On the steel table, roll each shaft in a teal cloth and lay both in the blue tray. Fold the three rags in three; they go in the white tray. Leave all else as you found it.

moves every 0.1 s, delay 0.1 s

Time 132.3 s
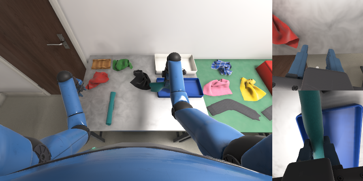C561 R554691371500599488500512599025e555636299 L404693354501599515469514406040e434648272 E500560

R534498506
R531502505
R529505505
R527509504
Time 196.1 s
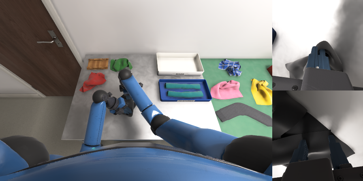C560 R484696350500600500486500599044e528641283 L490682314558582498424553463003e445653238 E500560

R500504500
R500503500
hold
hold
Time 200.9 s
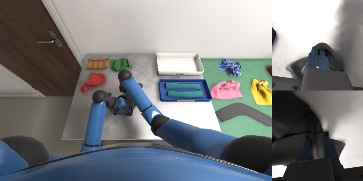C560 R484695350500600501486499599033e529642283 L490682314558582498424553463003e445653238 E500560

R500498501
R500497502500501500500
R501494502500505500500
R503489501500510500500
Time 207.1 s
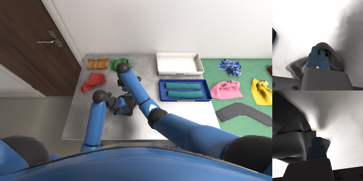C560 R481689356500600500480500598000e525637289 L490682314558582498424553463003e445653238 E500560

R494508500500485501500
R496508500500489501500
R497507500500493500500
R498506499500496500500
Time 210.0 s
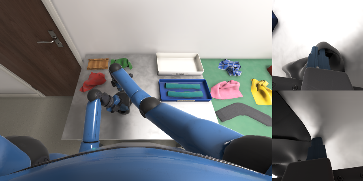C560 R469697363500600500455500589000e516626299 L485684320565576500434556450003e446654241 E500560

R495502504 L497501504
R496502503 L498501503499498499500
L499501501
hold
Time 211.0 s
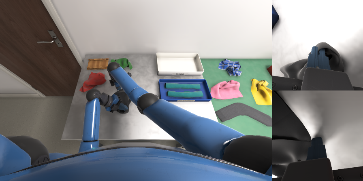C560 R467697364500600500455500589000e513622301 L484686321567575500437556447003e446654242 E500560

R500493499 L505510492
R501493499 L504509492
R501493500500500500514 L503507493500500500514
R503491500500502500508 L501504495500500500505
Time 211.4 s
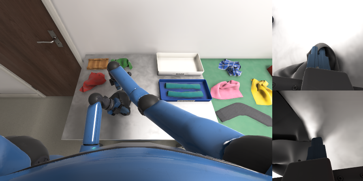C560 R467695364500600500455500589000e514623300 L486690317567574500437556447003e446653238 E500560

R505489501500504500519 L500501497500500500515
R509488502500507500500
R513487502500509500534 L500499499500500500526
R517486502500512500500
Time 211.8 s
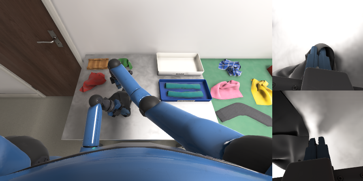C560 R469690364499600500461500592013e516625299 L486691316567574500437557447005e446653236 E500560

R519486503500513500517 L501499499500500500527
R519488502499513499500 L501499498
R520490502499514499500 L500498498
R520493501500513500500 L498497498500500501500
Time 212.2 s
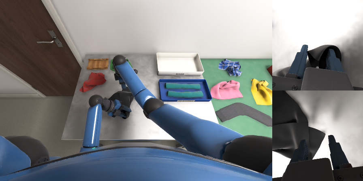C560 R477684366500600500479500598044e520629298 L486691315567574500437557447041e446653236 E500560

R521495501501513500500 L496495497
R524496501502513500500 L491491495499499503500
R527497501502513500500 L486487493499498505500
R527498501502514500500 L483484492499497506500
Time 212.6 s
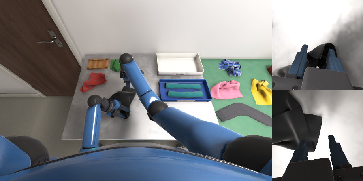C560 R487681366500600501500499600044e526633296 L484688314565576500436555446041e446653235 E500560

R528498501503514500500 L481483492499497506500
R526498501503512500500 L480483492498498506500
R524498501503511500500 L481484492498498506500
R521498501502510501500 L484486494499498505500
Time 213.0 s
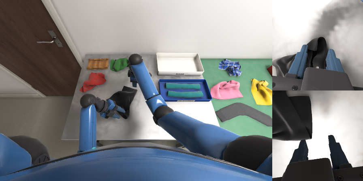C560 R498681367500600505518495598044e532638293 L477682311559581501434549443041e447653232 E500560

R516499501502508501500 L488489496499498504500
R509500501501504500500 L493494498
R503500500 L498498499500500501500
hold
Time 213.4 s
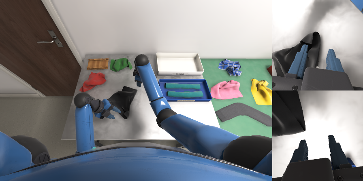C560 R506680367499600509531492595044e536640290 L470676308553585502433543440041e447653232 E500560

L500500500
hold
R498500500500496500500 L498500503498497501500
R495500500500492499500 L495501506497493503492
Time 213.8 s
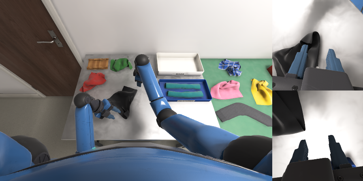C560 R506680367500600508531492595044e536640290 L470676308552585502432543440041e447653232 E500560

R493501500499490499500 L493502508496491504500
R493501500499489499500 L492502509495489505487
R493501499499487499500 L491502510495488505500
R492501499499486499500 L490502511495487506495
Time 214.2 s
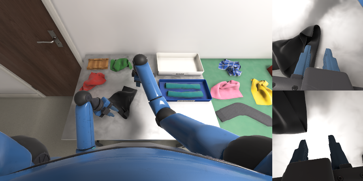C560 R504680367500600507519493598044e534639291 L468677311548588503438537431028e447653235 E500560

R491501499499485499500 L490502512496486506500
R491501500499484499500 L490502512496485506495
R491501500499484499500 L490502513495485506500
R491501499499484499500 L491502513495485506496
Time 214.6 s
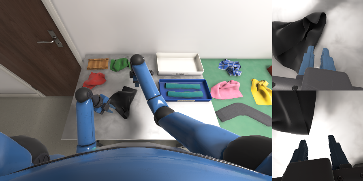C560 R500681367500600506497494600044e532638292 L464678316540592505451526417018e446654240 E500560

R491502499499484499500 L492502513496484505500
R491502500500484500500 L493502513496484505500
R491502500500484500500 L494503512496485505500
R492502499499485499500 L496503512497485504496
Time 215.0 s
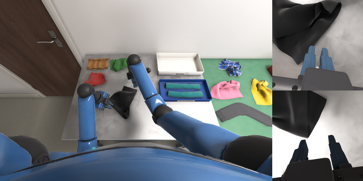C560 R496682367500600505469496595044e530636293 L459679323529595507474515405014e446654245 E500560

R493502499499485499500 L497503512497485504500
R492502499499484500500 L498502512496485504500
R491502500499484500500 L499502513496484503500
R491503500499484499500 L500503515495484503500
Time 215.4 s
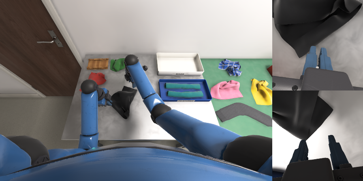C560 R492683367500600503447497585044e529635295 L458680328521597507496508400009e446654250 E500560

R491503500500483499500 L500504515495483503500
R491504500499482500500 L500504515496482503491
R491504500499483500500 L500504515496483503500
R491504499500483500500 L500504514496483503500
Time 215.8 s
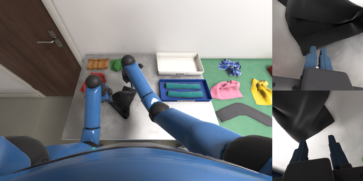C560 R488685367500600502426499567044e526633296 L458682335515599505522501403009e446653257 E500560

R492505499499484500500 L501504513496484503500
R493505500499485500500 L501504512497485503500
R494505500500487500500 L500505511497487503500
R495505500500489500500 L500506509498488503500
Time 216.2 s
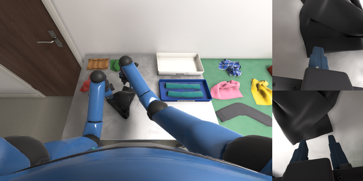C560 R484687366500600500412500547044e524631297 L458684341510600502546497411000e447652264 E500560

R496505500500491500500 L500506506499491503500
R497506499500493500500 L500506504499493502500
R499508499500495500500 L500509502499495501500
R500509500500497500500 L500512500500497501500
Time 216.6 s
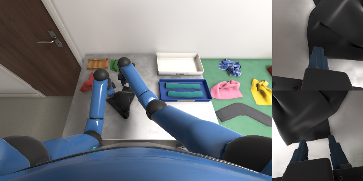C560 R482690366501600500406500534044e523631297 L458687344506600500559497419000e448651267 E500560

R500510500500498500500 L500514500500498501500
R500511500 L500515500500498501500
R500510500500499501500 L500512500
R500507500 L500509499
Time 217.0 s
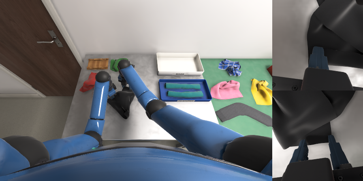C560 R482694367501600500405501530044e523630298 L458694344504600500562497422000e448651267 E500560

R500505499500500500500 L500506499
R500504499 L500505500
R500503500 L499503500
R500502500 L499502500
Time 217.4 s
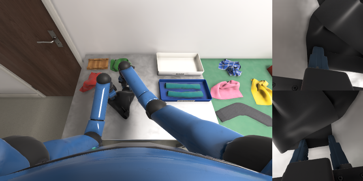C560 R482697366500600500404500530044e523630298 L458697344504600500562497422000e448651266 E500560

L500503500
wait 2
R500502500500500500494
R501502500
hold
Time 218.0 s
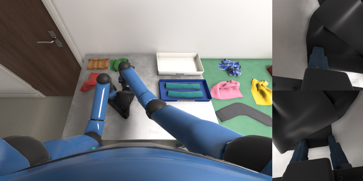C560 R482697367500600500404500530044e523630298 L457697345504600500562498422000e448651266 E500560

hold
hold
hold
R501502500500500500495
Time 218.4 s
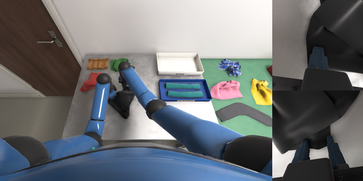C560 R482697367500600500404500530038e523630298 L457697345504600500562498422000e448651266 E500560

hold
hold
hold
R501502499500500500495
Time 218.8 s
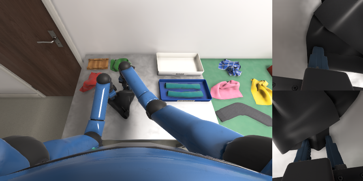C560 R483697367500600501404500530033e523630298 L457697345504600500562498422000e448651266 E500560

hold
R501502500
hold
R501502500499500500495
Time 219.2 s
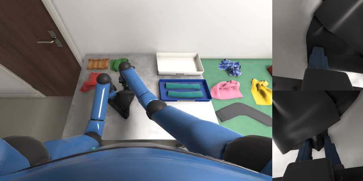C560 R483697367500600501404500530028e523631298 L457697345504600500562498422000e448651266 E500560

R502502500
hold
hold
R501502499500500499496
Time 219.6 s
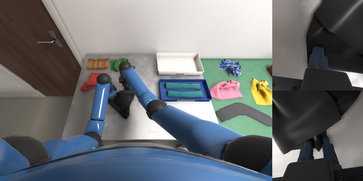C560 R483697367500600500404500530023e523631298 L457697345504600500562498422000e448651266 E500560

hold
hold
hold
R501502500500500500494
R502502499
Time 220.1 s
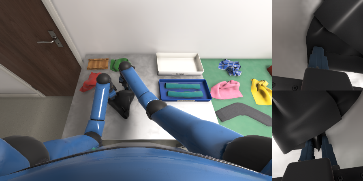C560 R483697367500600500404500530019e523631298 L457697345504600500562498422000e448651266 E500560

hold
hold
R501502500499500500496
hold
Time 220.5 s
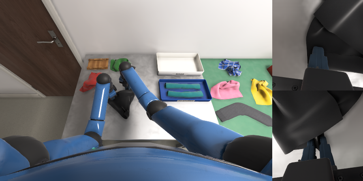C560 R483697366500600501404500530013e524631298 L457697345504600500562498422000e448651266 E500560

R501502500
R501502500500500500497
R502502500
R502502500500500500504
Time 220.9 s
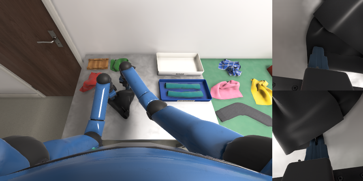C560 R484697366500600500404500529003e524631298 L457697345504600500562498422000e448651266 E500560

hold
hold
R501502500500500499495
hold
hold
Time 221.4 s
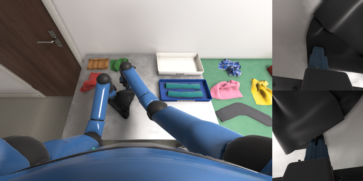C560 R484697366500600500404500529004e524631297 L457697345504600500562498422000e448651266 E500560

R501502500
hold
hold
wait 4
R504498501500503500500
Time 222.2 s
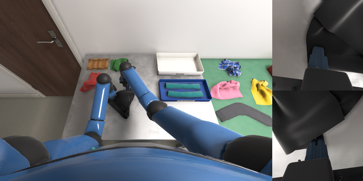C560 R484697366500600500404500529002e524631297 L457697345504600500562498422000e448651266 E500560

R507494502500506500500
R508493504500508500500
R508494505499509500500
R509496505500509500500
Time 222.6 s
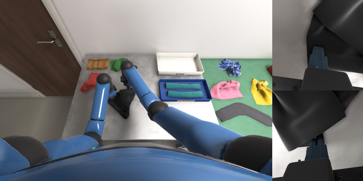C560 R486696367500600501406500535002e525632297 L457697345504600500562498422000e448651266 E500560

R510497506500510500500
R512498506500511500500
R512499506500512500500
R513500507500512500500
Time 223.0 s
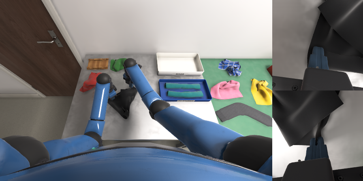C560 R491694369500600500414500551002e527632298 L458697345504600500562498422000e448651266 E500560

R514499507500511499500
R513499507500511499500
R512499507500510499500
R511499506501508499500
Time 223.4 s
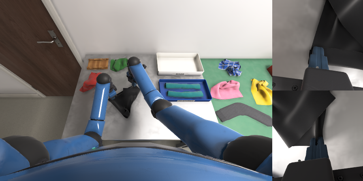C560 R496694372500600500424500565002e529632299 L458697345504600501562498422000e448651266 E500560

R509499505501507499500
R507499504
R503499502
hold
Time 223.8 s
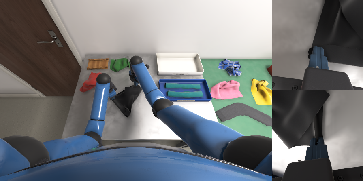C560 R499693373500600500431500572002e531632300 L458697345504600501562498422000e448651266 E500560

R501500501500500500500
hold
hold
hold
R500499501 L498499498
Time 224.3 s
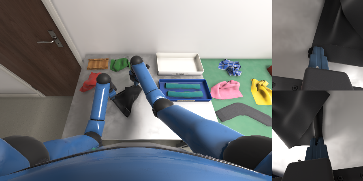C560 R499694373500600500431500572002e531632300 L458697345504600501562498422000e448651266 E500560

R499499500 L496496497
L497493498
R498500498 L498491497500500501514
L500490496500500501510
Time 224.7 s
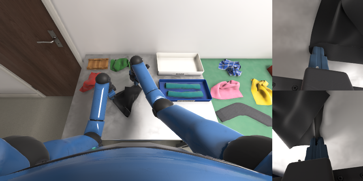C560 R499693373500600500431500572002e531632300 L457696344504600500562497422000e448651265 E500560

L502490495500500501530
L503489493500500501500
L503489492500500502540
L503491493500500502534
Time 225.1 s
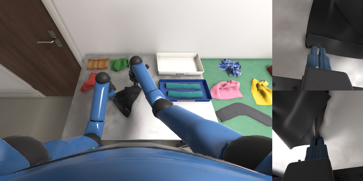C560 R499693373500600500431500572002e530632300 L457691341502600500563499422010e448652264 E500560

L503493495
L502496497
hold
hold
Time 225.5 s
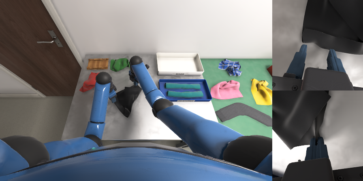C560 R499693373500600500431500572002e530632300 L458688339501600500563500422044e448652263 E500560

hold
hold
hold
R501500500
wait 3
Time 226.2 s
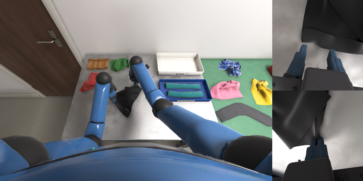C560 R499693373500600500431500572002e531632300 L458688339501600500563500422044e448652263 E500560

L501498502500497497500
L502497505499494494500
L502495507499493491500
L503494508500491490496
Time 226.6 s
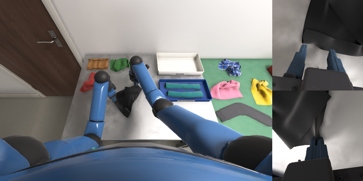C560 R499693373500600500431500572002e531632300 L459687341507600500567495426044e448652264 E500560

L503494509499490489500
L504494509498490488500
L504493510498489487506
L504493510497489486500
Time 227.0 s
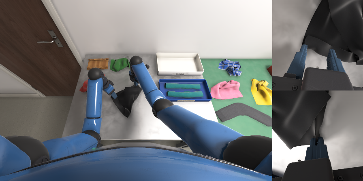C560 R499693373500600500431500572002e531632300 L461684345525597500575481437040e446651268 E500560

L504494510497489486500
L504495510496490487496
L504496509496490487500
L504497509496491487500
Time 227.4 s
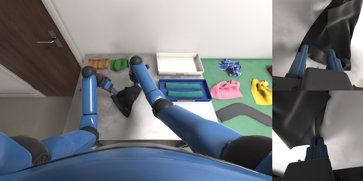C560 R499693373500600500431500572002e531632300 L462682349542591500579464450040e444650272 E500560

L504499508495491487506
L504500508495491488490
L504501508495492487500
L504502508494492487500
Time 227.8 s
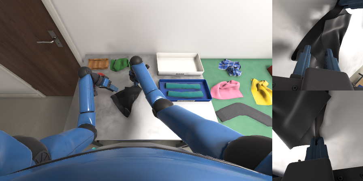C560 R499693373500600500431500572002e531632300 L464682353561579501575443466030e441649274 E500560

L504503508493492487500
L504504508493493487500
L505505507493493488500
L505505507494493488500
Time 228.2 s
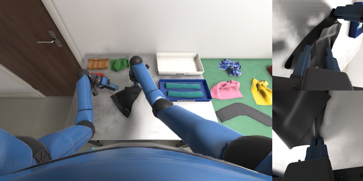C560 R499693373500600500431500572002e531632300 L466683356574567501566428479030e439647278 E500560

L505505506494495489500
L506505506494496490500
L509506506494496491500
L512508505494496491500
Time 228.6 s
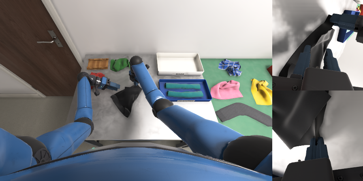C560 R499693373500600500431500572002e531632300 L469686360585552502552415494030e437646281 E500560

L516508505495497493500
L517508504497498495500
L510505501498498497500
L503501500
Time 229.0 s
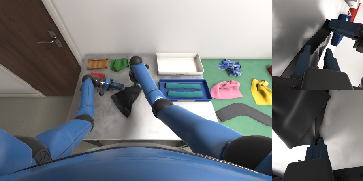C560 R499694373500600500431500572002e531632299 L475689362590543502543410502030e438644284 E500560

hold
hold
L505500500501501500500
L510500500501501499500
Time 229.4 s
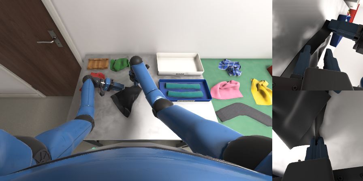C560 R499693373500600500431500572002e531632300 L476689362590543503543410502030e438644284 E500560

L513500500
L514501500
L514501500
L513500500
